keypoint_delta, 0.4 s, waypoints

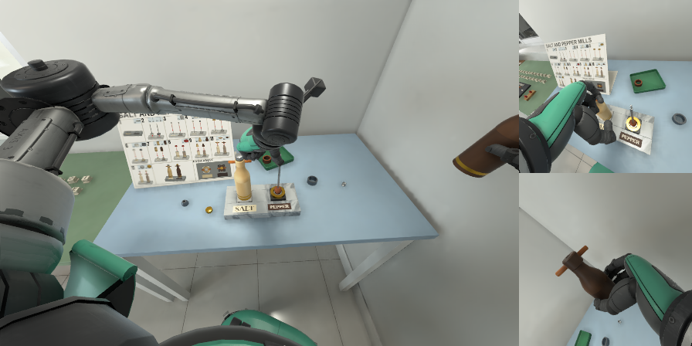R 414 179 240, -40 14 90, 91 0 41, 47, tips 14 14 124, 20 75 125, 4 75 125, -13 73 122, -28 90 109. L 13 290 358, 23 95 22, 68 0 -73, 23, tips 16 -21 107, 17 -74 107, 6 -43 75, -10 -40 66, -22 -39 60. Base. Head 21 40. Camera 532, -2 70 72, 100 3 0

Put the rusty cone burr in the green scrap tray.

R500500500514501506487501494t500518497i500489498m500495499r500497499l500500500 L516583442509497506499497509t500501500i500500500m500500500r500501499l500500500 B500500500 E500500
